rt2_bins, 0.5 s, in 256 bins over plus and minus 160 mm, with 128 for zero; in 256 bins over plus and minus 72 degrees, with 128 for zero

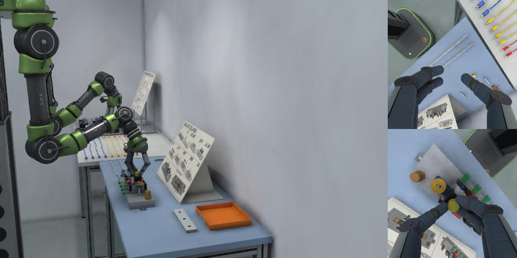R 434 -124 920, -2 2 -100, -77 64 3, 11, tips 0 -15 145, 12 14 146, -12 13 146. L 401 361 1041, 0 -1 -100, 70 71 -1, 30, tips 0 24 145, 12 -23 147, -12 -23 147. Base. Camera 174 -1782 1453, 29 94 -21, 96 -29 0

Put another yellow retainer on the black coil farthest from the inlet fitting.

0 135 126 139 127 127 128 158 128 111 128 128 145 128 128 145 128 128 128 128 128 128 128 196 128 128 128 128 128 128 128 128 128 128 128 128
